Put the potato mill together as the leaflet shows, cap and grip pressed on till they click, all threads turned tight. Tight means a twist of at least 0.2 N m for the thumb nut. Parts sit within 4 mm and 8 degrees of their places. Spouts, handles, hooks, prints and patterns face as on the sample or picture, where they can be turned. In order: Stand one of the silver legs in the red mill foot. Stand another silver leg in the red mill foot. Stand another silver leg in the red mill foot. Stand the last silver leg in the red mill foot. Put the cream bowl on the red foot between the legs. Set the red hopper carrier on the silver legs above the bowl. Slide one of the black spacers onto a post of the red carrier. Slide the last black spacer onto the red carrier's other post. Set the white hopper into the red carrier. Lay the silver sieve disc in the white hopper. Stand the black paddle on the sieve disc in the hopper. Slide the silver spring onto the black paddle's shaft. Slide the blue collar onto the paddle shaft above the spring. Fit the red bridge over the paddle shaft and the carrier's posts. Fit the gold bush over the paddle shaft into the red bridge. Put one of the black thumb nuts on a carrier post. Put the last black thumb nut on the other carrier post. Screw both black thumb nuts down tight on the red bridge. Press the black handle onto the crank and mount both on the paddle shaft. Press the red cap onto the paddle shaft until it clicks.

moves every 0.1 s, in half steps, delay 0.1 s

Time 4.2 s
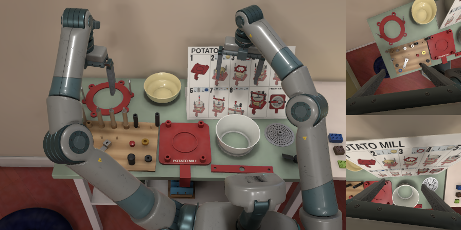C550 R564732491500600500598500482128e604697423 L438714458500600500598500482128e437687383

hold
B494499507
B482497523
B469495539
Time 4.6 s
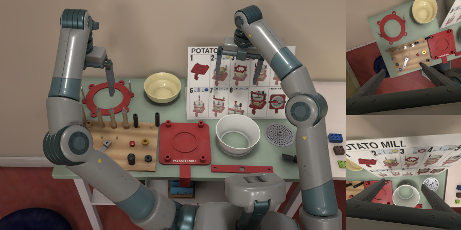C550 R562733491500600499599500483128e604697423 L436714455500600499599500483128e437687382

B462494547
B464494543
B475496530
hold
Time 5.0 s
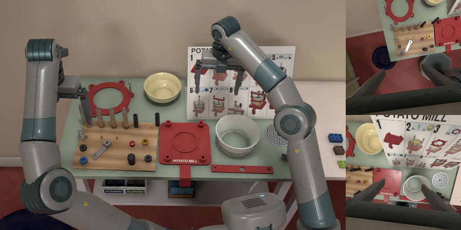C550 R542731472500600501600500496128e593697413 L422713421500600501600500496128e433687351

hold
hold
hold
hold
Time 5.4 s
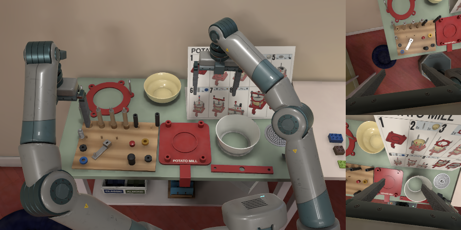C550 R542733474500600499600500497128e591698412 L422714422500600499600500497128e433687347

hold
hold
hold
hold
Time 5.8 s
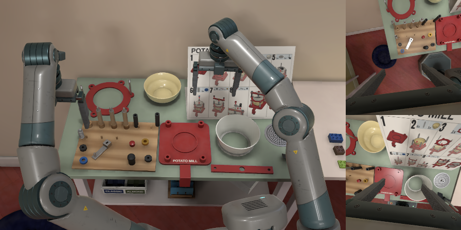C550 R542732473500600500600500497128e591697412 L422714420500600500600500497128e433687347

hold
hold
R503496497 L501496497
R504490498e495496502 L502488499e500492504
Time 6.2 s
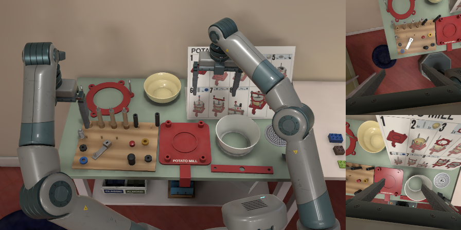C550 R542732473500600500600500497128e591697412 L422714420500600500600500497128e433687347

R504480498e495486502 L502480499e500482504
R501470497e495474504 L504468498e499470503
R501460497e495464504 L503458497e497460503
R501450497e495456504 L503448497e497452503
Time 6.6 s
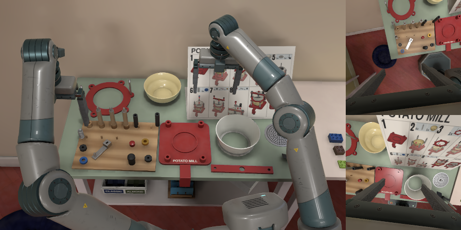C550 R542729473500600500600500497128e591695411 L422710421500600500600500497128e433685347

R503440497e491452504 L501440497e501446506
R503432497e484456503 L501432497e504442509
R503436497e486456504 L503436497e504444509
R502442499e489456505 L504442498e501448506
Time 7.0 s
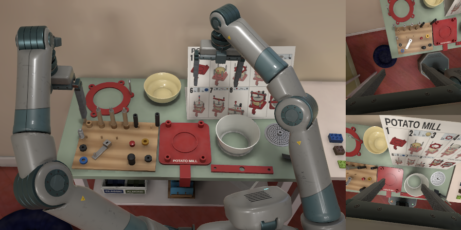C550 R542719473500600500600500497128e591686412 L422700420500600500600500497128e433676347

R501444497e491454504 L504442498e499448507
R501444497e493452503 L502442499e499446507
R503446497e496450502 L501444497e498446505
R503446497e495450502 L503444497e500448504
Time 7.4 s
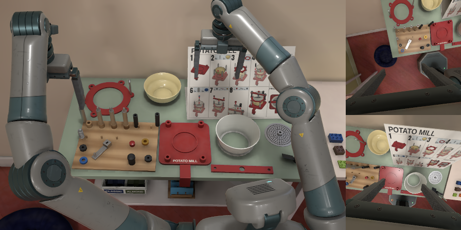C550 R542709473500600500600500497128e590678412 L422691421500600500600500497128e434667348

R503446497e495452502 L503446497e499448503
R503448497e495452504 L503448497e499448503
R503446497e493454503 L501446497e500448504
R504446498e493454503 L501446497e498450505
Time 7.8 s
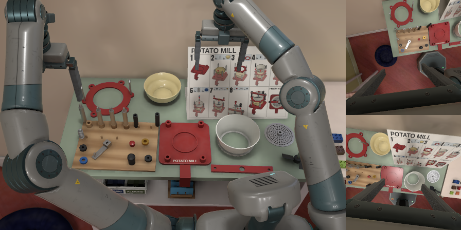C550 R542701473500600500600500497128e590669412 L422682420500600500600500497128e434658347

R503446497e495454502 L504444498e498448505
R503448497e497452503 L504446498e497448503
R503446497e495452504 L503444497e500448504
R503446497e493452503 L503446497e498448505
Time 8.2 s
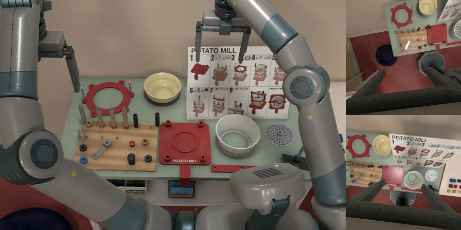C550 R542692473500600500600500497128e590660412 L422673421500600500600500497128e434649348

R503448497e495452502 L501446497e497448503
R503446497e493452503 L501446497e498448505
R503448497e495452504 L501448497e497448503
R503446497e495454504 L504446498e500448504
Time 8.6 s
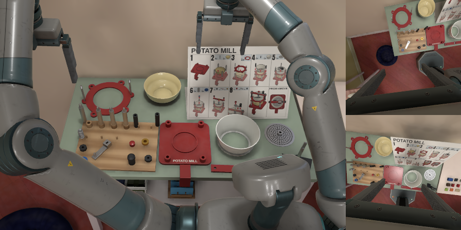C550 R542683473500600500600500497128e590651412 L422665420500600500600500497128e434640348

R503446497e495454504 L504446498e500448504
R503446497e495454504 L504446498e498448505
R503446497e493452503 L503444497e498448505
R503446497e493452503 L503444497e498448505
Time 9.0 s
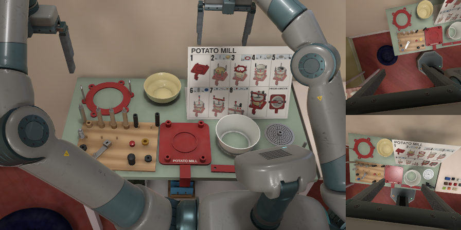C550 R542674473500600500600500497128e590643412 L422656421500600500600500497128e434632347

R503446497e493452503 L503444497e500448504
R503446497e493454503 L503444497e500448504
R503448497e494454505 L503446497e500448504
R503450497e497452503 L503448497e497450503
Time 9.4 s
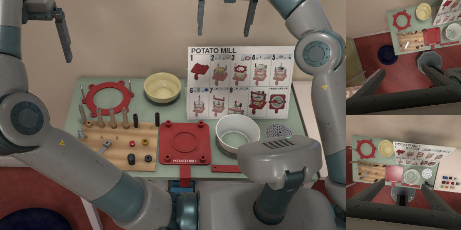C550 R542665473500600500600500497128e590634412 L422647421500600500600500497128e434623347

R503456497e502450504 L503454497e494452501
R503464497e505452502 L501464497e493458499
R503474497e502468504 L501474497e494470501
R504484498e497484503 L503484497e497482503
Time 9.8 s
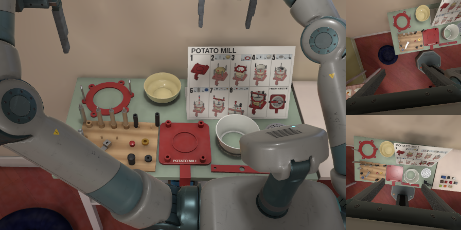C550 R542659473500600500600500497128e591625411 L422640420500600500600500497128e433615347

Re495498504 L504490498
hold
R503496497
hold
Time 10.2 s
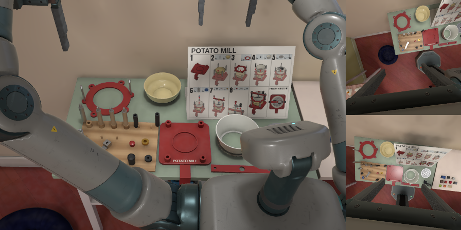C550 R542658473500600500600500497128e592622412 L422639421500600500600500497128e433612347

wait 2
L500498496
L497502493502498499500
L492506488501496497500
L488512483503492497500
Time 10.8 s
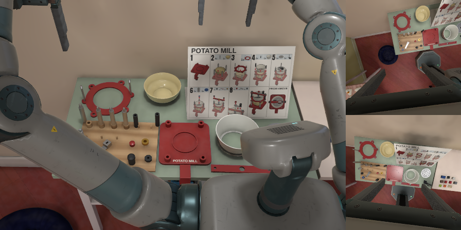C550 R542657473500600500600500497128e592622412 L421639420500600500600500497128e432612346

L482516480502490495500
L478522477503488492500
L474528472505488491500e473524470
L473536470504486489500e470530463
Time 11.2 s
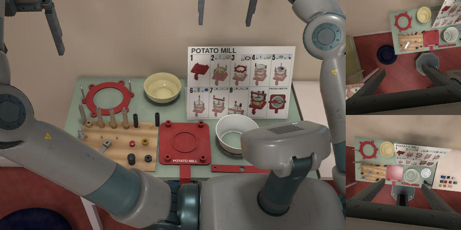C550 R542657473500600500600500497128e592622412 L418642418503600501600497502128e429615343

L472542469505484487500e464536459
L472550467504482485500e459542459
L472558469506482484500e456550456
L473566470505482482500e453556455
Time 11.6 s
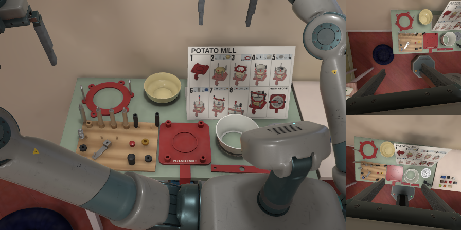C550 R542657473500600500600500497128e592622412 L413649413510599505599489511128e423621336

L479574472504482480500e451564456
L484580474503482479500
L493586479503482477500
L500590487502482475500
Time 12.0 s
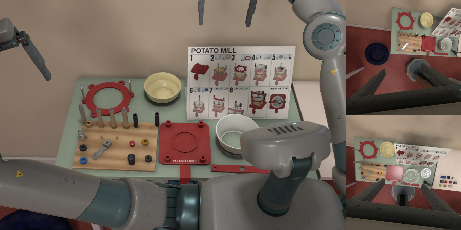C550 R541657473500600500600500497128e592622412 L409662409521597509595478521128e415631327

L508596494501484473500
L516600501501486473500e447596480
L525606511501490473500e445606490
L533612520501494473500e446610503
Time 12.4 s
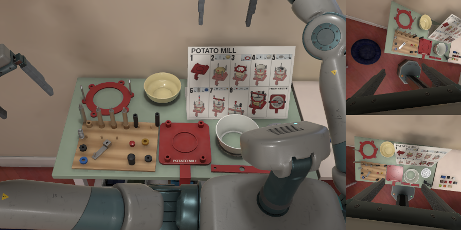C550 R542657473500600500600500497128e592622412 L409678407534593513588464530128e407645322

L542618534500498476500e449612514
L553618544501500478500e452614529
L566616553500504480500e456614542
L578610559501508482500e460610558
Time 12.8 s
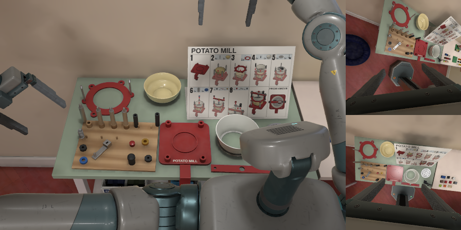C550 R541657473500600500600500497128e592622412 L415698412547587514581451532128e398664323

L586604562500510485500e466606570
L587596566499512489500e472604583
L580590569497516497500e479594598
L568584572495518504500e485582612
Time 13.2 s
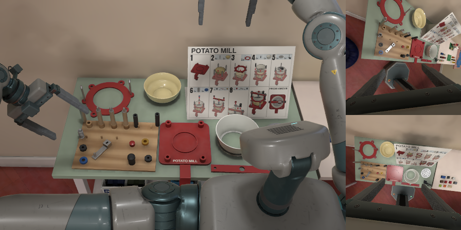C550 R542657473500600500600500497128e592622412 L428716423556582511577443528128e392682333

L557578575494518511500e494570622
L548570575494518516500e504558624
Re493506503 L545560574494518520500e511546625
L543548575496516524500e515534625
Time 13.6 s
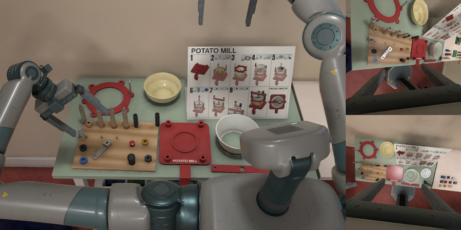C550 R542657473500600500600500497128e592622412 L438730435553585503582447522128e391694352

L546538576499516527500e522522624
L546528576500516529500e529510621
Re495504504 L542518573500516529500e532498613
L541510569503514530500e536490607
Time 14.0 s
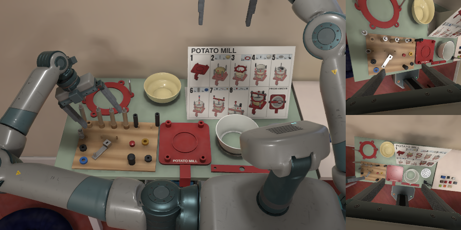C550 R541657473500600500600500497128e592622411 L445738448541591496591460514128e394699372

Re489512505 L538502564504512529500e538484597
L535496561504512529500e538482588
L531490554506510528500e538478579
L528486551505508526500e536476569
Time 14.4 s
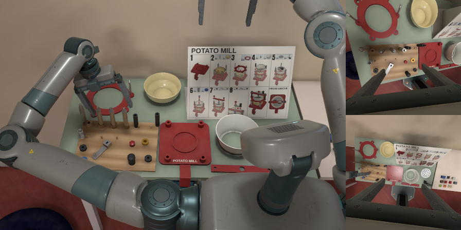C550 R542657473500600500600500497128e592621411 L452739460525597494597475506128e401696389

Re489512505 L525484546507508525500e535474563
L523484540506506523500e534474555
L520482535507506519500e530476546
L517482527506504517500e526480538
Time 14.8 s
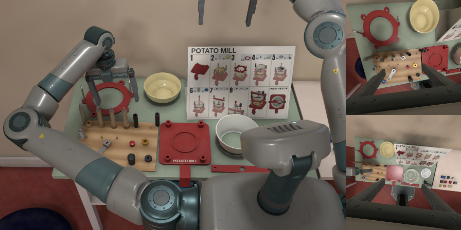C550 R542657473500600500600500497128e592622411 L456738468510599497599490501128e407692400

L512484521504504514500e523480531
Re492508506 L509488516505502511500
L507490510
L506494504502500504500
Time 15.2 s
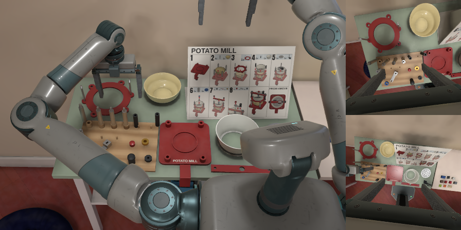C550 R542657473500600500600500497128e591622411 L458735473501600499600499499128e410688405

hold
hold
L502496499
hold
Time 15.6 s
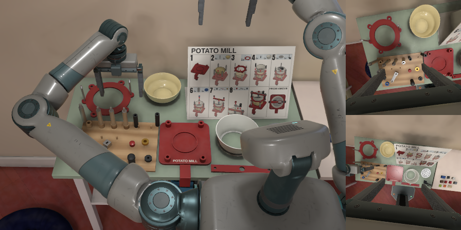C550 R541657473500600500600500497128e592622411 L458735473500600500600500499128e411687406

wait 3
L503496497
hold
L502496495
L503496497
L503496497
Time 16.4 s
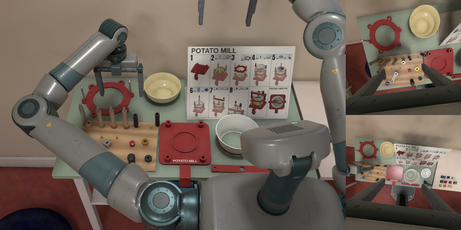C550 R542657473500600500600500497128e592622411 L458735473500600500600500499128e411687406

hold
hold
R513518494 L501512497500500500478
R524538489501500502500 L501530497500500500460
R539568484500500504500 L501552497500500500460
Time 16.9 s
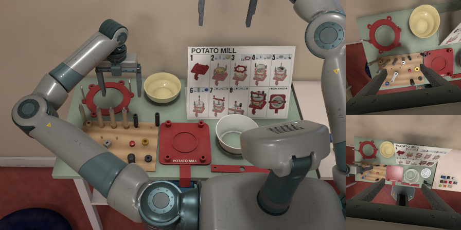C550 R542659473500600500600500497128e593621411 L458736473500600500600500499101e411687406

R550590479502500508482e610474496 L504564498500500500460
R557608476501500511500e618482499 L504564498500500500460
R559616475501500511460e617492501 L504556498502500499487
R560620473500498513463e613504506 L501534497
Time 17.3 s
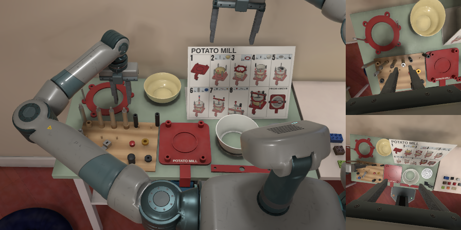C550 R550674470496600501600504497095e610616410 L458746473500600499600500499034e410692405

R560622473500498513460e607514508 L503516497
R561622474500498513465e602522512 L501504497
R561622474500500513483e599528514
R561622474500500515500e593534517
